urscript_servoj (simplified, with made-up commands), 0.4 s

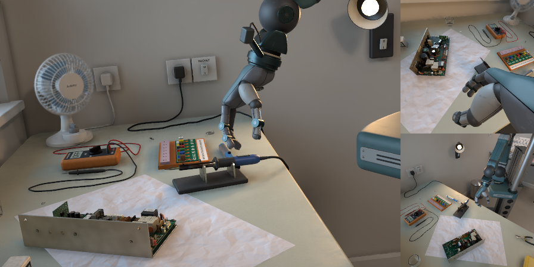R joints -63 2 129 26 67, 221 406 151, -45 33 -83, 89 14 -43, 46, tips 15 16 124, 24 77 126, 6 77 125. Torso joints 491. Base. Camera -450 986 417, 78 -56 -27, -60 -80 -9
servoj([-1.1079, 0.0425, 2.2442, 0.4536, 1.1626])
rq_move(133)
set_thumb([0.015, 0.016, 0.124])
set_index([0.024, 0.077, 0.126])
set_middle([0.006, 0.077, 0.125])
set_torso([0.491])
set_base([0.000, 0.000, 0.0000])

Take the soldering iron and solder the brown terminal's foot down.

servoj([-0.8321, 0.1333, 2.1428, 0.6589, 1.1079])
rq_move(162)
set_thumb([0.015, 0.022, 0.124])
set_index([0.024, 0.070, 0.125])
set_middle([0.006, 0.072, 0.124])
set_base([0.000, 0.000, 0.0001])
